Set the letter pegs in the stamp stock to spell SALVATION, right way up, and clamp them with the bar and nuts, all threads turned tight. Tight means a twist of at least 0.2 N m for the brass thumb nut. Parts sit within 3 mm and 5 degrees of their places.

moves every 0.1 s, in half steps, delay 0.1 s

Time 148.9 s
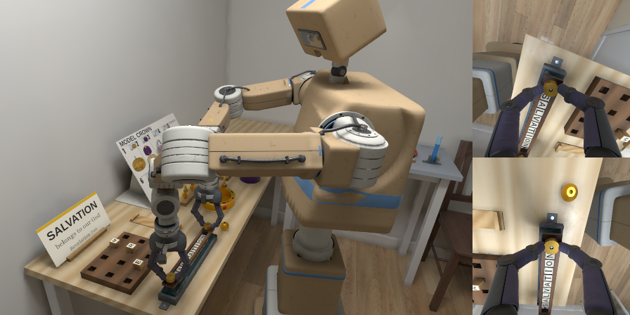C525 R482663469500600500592500461019t500483645i500518646e497571514 L462663412500600500400500505019t500517645i500482646e483558375

R504496499500622500500e501504496 L504496501500620500500e499502504
R502496499500622502500e500502498 L504496501500622500500e500510500
R502498499500620502500e501500496 L502496500500620500500
R502498499500622500500e501498496 L502496500500622500500e499502506
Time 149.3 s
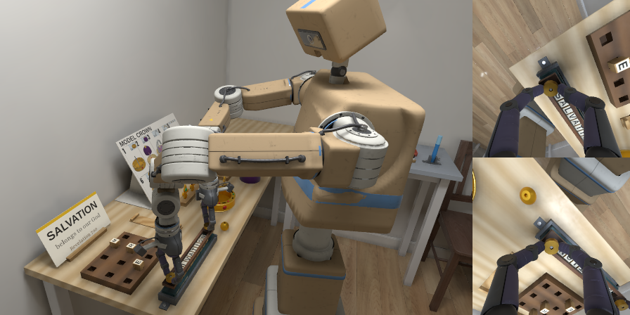C525 R482663469500600500528500404019t500482645i500518646e497571514 L462663412500600500440500580019t500517645i500482646e483558375

R502496499498620500500e500498498 L502496500500620500500e500508498
R502496499498622500500e500500500 L502496500500622500500e500506498
R502496500500620500500e500504498 L504496501500620500500e499502506
R502496500500620500500 L504496501500620500500
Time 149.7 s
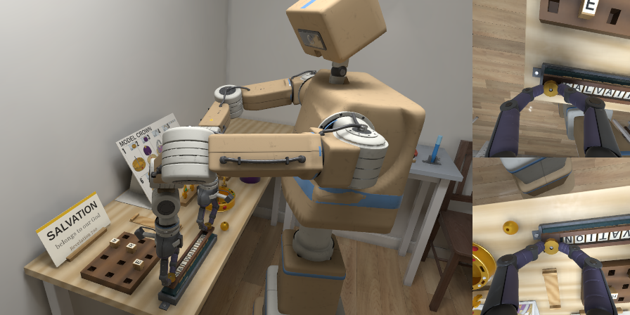C525 R482663469500600500444500417019t500482645i500518646e497571514 L462663412500600500524500597019t500517645i500482646e483558375

R502498500500596502500 L502496500500598500500
R502498500500566502500 L502496500500568500500
R504496501500534500500 L502496500500534500500
L502496500500512500500
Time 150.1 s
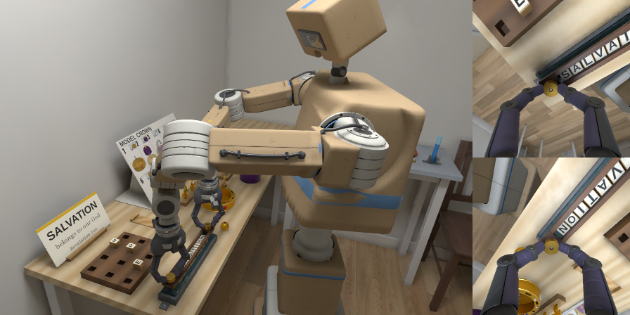C525 R482663469500600500404500473019t500482645i500518646e497574515 L462663412500600500581500559019t500517645i500482646e483556377

hold
hold
Rt500510496i500485494 Lt500489496i500516494
R502496500500496502500t500499500i500499500 L502496500500496500500t500501500i500501500
R502496500500484500500t500498500i500502500e499484498 L502494500500484500500t500502500i500498500
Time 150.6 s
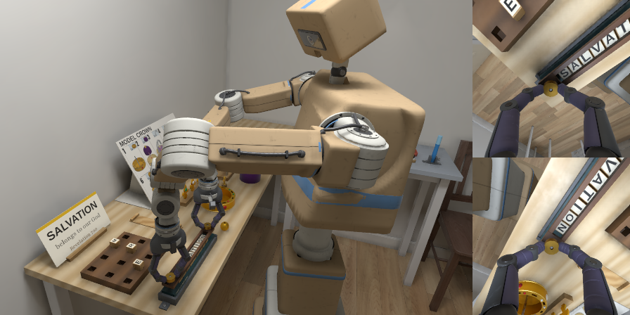C525 R482663469500600500403500478019t500482645i500518646e497574515 L462663412500600500584500554019t500517646i500482646e483556377

R504494501500466500500t500496500i500504500e497472497 L504494501500466500500t500504500i500496500
R503494503500432500500t500496500 L504494501500432500500i500496500
R503494503500404500500t500497500 L504494501500400500500
R501494502500388500500t500498500i500502500e497468489 L502494500500384502500i500499500
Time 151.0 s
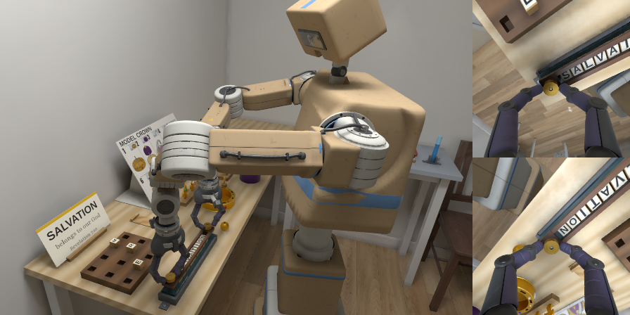C525 R482663469500600500412500453027t500478646i500522646e497570514 L462663412500600500567500575027t500522646i500478646e483557376

R503496503500386500500 L502496500500384502500t500502500
R503496503500384500500t500499500 L502496499500382500500i500499500
R504498501500384500500i500501500 L502498500500380500500t500502500
R502498500500386500500 L502498500500384500500
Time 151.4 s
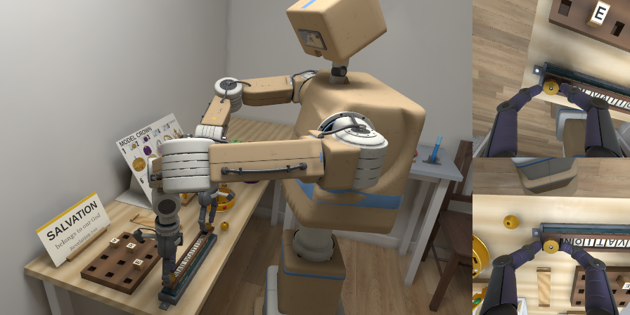C525 R482663469500600500476500403031t500476646i500524646e496564512 L462662412500600500488500599030t500524646i500477646e484562372

R501498502500384500500t500499500 L504496501500382500500
R503496503500386500500 L504496501500382500500
R503496503500386500500e500488492 L504498501498384500500
R501498502500384500500e499500496 L503498503498382500500
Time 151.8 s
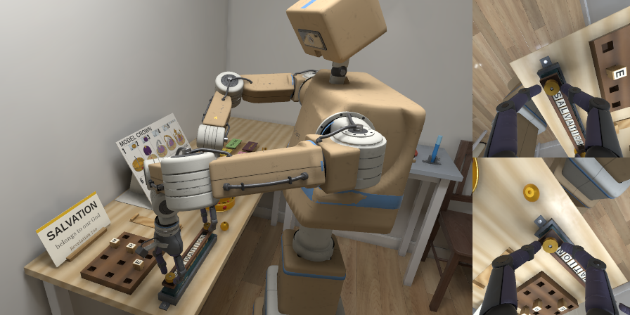C525 R482663469500600500555500417033t500475646i500524646e496559510 L462662411500600500417500556032t500525646i500476646e484567370

R501498502500384500500e500502498 L503496503500380500500e502512500
R501498502500386500500e500502500 L503496503500382500500e499500504
R501496502500384502500e500500498 L504496501500382500500e497496505
R501496502500384502500e498502500 L503498503500382500500
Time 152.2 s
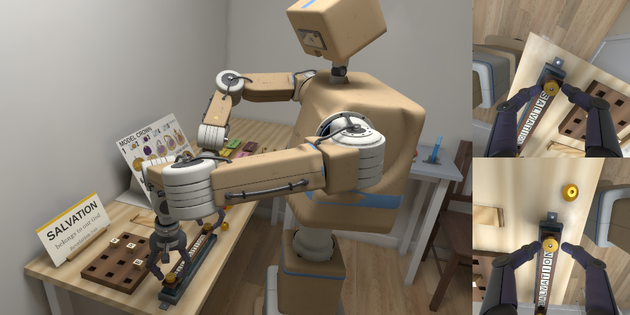C525 R482663469501600500599499486033t500475646i500524646e496559510 L462662412500600500404500473032t500525646i500476646e485570370

R503498503500384500500e500504498 L503496503500382500500e499504504
R503498503502386500500e500506498 L504496501500384500500e500502502
R502498500500384500500e500502498 L504498501498382500500e498496508
R502496500500384500500e501498496 L502496500500380500500
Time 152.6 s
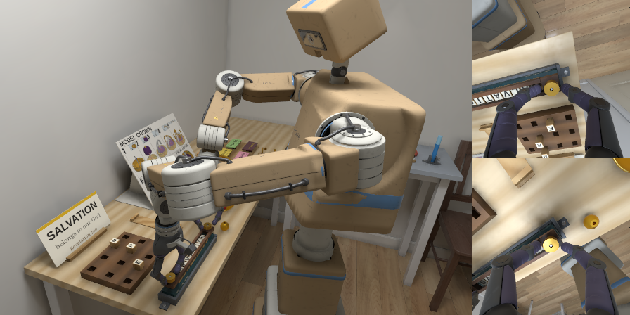C525 R482663469500600500576500565033t500475646i500524646e496559510 L462663412500600500457500410032t500525646i500476646e485570369

R501498502500384500500e500500498 L501496502500382500500e499500506
R504498501500386500500e501508502 L504498501500384500500
R504498501500384500500t500504500i500496500 L501496502500380500500t500495500i500504500e499498506
R501500502500384500500e501502496 L503500503500380500500
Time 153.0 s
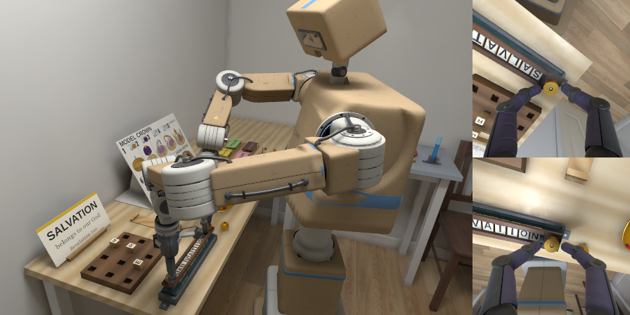C525 R482663469500600500503500600033t500475646i500524646e496559509 L462662412500600500540500408032t500525646i500476646e485570370

R501502502500388500500t500504500i500496500e500510502 L504502501500386500500t500495500i500504500e499502506
R504502501500414500500t500504500i500496500 L502502500500412500500t500499500i500504500
R504500501500450500500t500504500i500501500 L502498500500448500500t500497499i500505499
R502496500498488500500t500503499i500493498 L504496501500488500500t500489496i500517494
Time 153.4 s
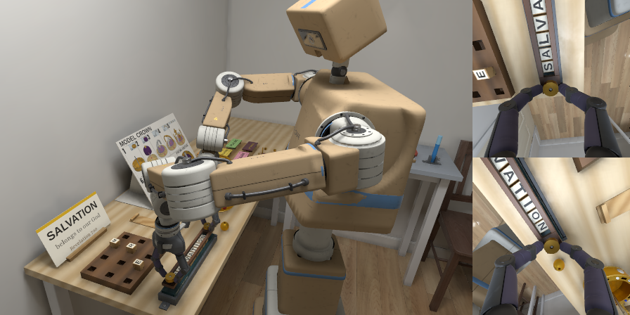C525 R482663469500600501434500575025t500480646i500521647e496560509 L462663412500600500593500463024t500520646i500479646e485571370

R502496500498524501500t500510496i500481493 L504498501500526500500t500481492i500526488
R503498503500564502500t500517492i500470486 L503496503500566500500t500480491i500529486
R503498503500598500500t500516493i500473488 L504496501500600502500t500480491i500530486e493478513
R504496501500612500500t500517493i500472487 L504496501500614502500i500529486
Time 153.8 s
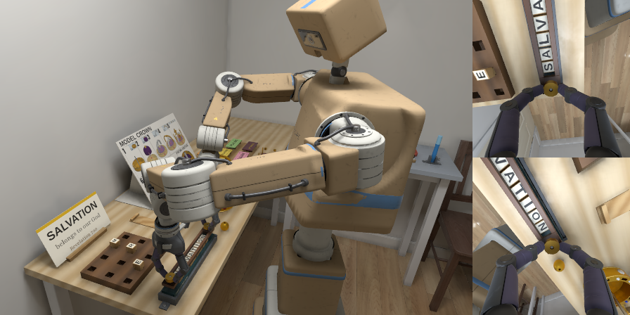C525 R482664469500600500453500588021t500482645i500519646e496562511 L462663412500600500581500442019t500518645i500482646e485569370

R504496501500616500500t500518492i500471486 L504496501500618500500
R503496503500614500500 L502496500500618500500
R503496503500618500500 L502496500500620500500
R504496501500616500500 L502496500500620500500
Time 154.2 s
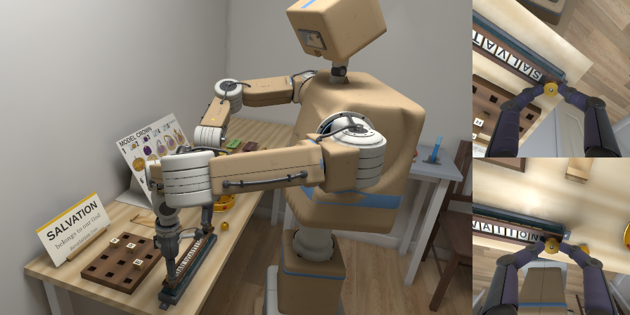C525 R482663469500600500524500597020t500482645i500519646e496566513 L462663412500600500520500402019t500518645i500482646e484565371

R504498501500616502500e503520505 L504496501500618500500
R504498501500618502500 L504496501500620502500
R504496501500616500500e500504498 L504496501500620500500
R504496501498618500500e499500498 L502496500500620500500
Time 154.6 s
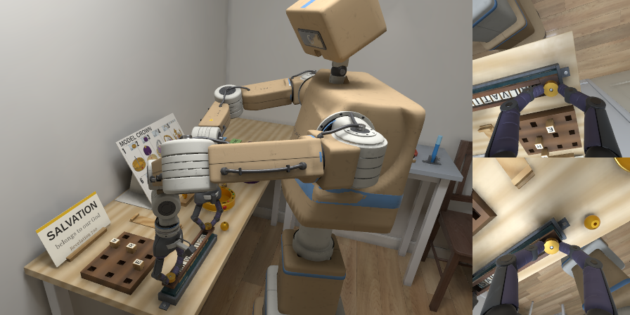C525 R482664469500600500588500547020t500482645i500519646e497571514 L462663412500600500439500421019t500518645i500482646e483561373

R504496501500618500500e500498498 L502496500500620500500
R504496501500616500500e500494498 L502496500500620502500e498496508
R504496499500616500500 L502496500500620500500e500508502
R504496499500614500500e500502498 L502496500500616500500e499510504
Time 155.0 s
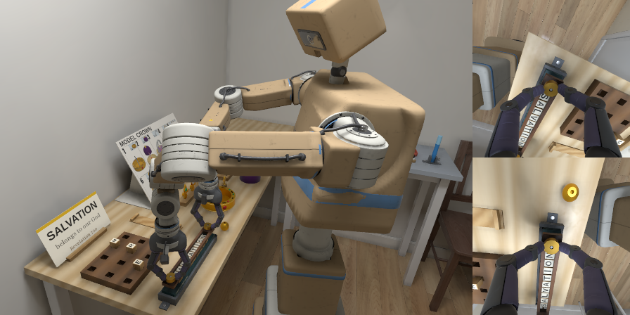C525 R482664469500600500593500463020t500482645i500518646e497571514 L462663412500600500400500497019t500518645i500482646e483558375

R504496499498614500500e500496500 L504496501500616500500e497502503
R504496499498614500500e500498498 L504496501500618500500e498502501
R504496499500616500500e501500496 L502496500500618500500
R502496499500618500500e501500496 L502496500500620500500e499500506
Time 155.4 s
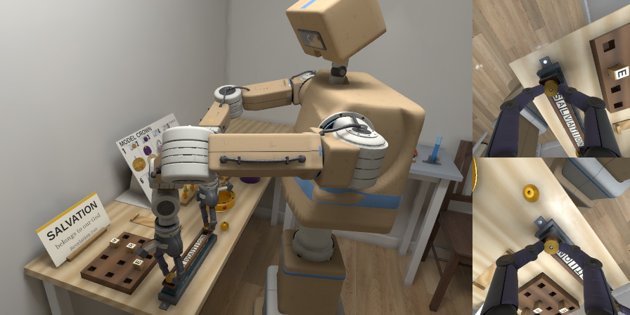C525 R482664469500600500536500407020t500482645i500518646e497571514 L462663412500600500432500573019t500518645i500482646e483558375

R502496499500618500500e500500498 L502496500500620502500e499508504
R502496500498616501500e500502502 L502496500500618502500e498506500
R502496500500616502500e500502498 L502496500500618500500
R502496500500618500500e500498498 L502496500500620500500e499490512
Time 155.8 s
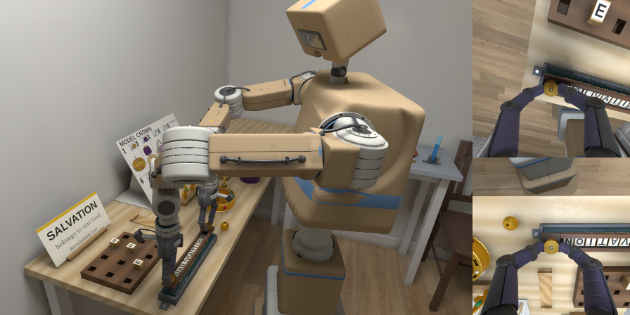C525 R482664469500600500454500411020t500482645i500518646e497571514 L462663412500600500512500599019t500518645i500482646e483558375

R502496500498610500500 L504496501500612500500
R502496500498582500500 L504496501500584500500
R504496501500550500500 L502496500500550500500
R504496501500522500500 L502496500500524500500
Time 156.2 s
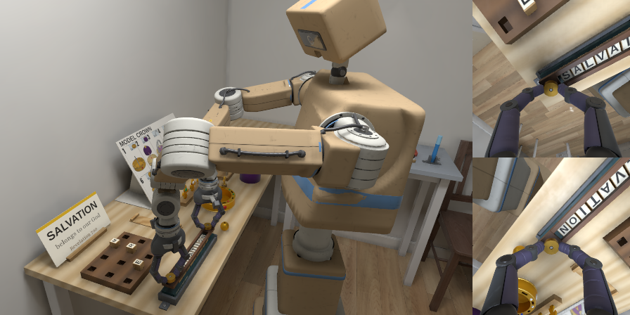C525 R482664469501600500405500468020t500482645i500518646e497573515 L462664412500600500578500563019t500518645i500482646e483555377

R504496499500506500500
hold
hold
Rt500510497i500485495 Lt500490496i500515494
R502496500500496502500t500499500i500499500 L502496500500496500500t500499500i500501500
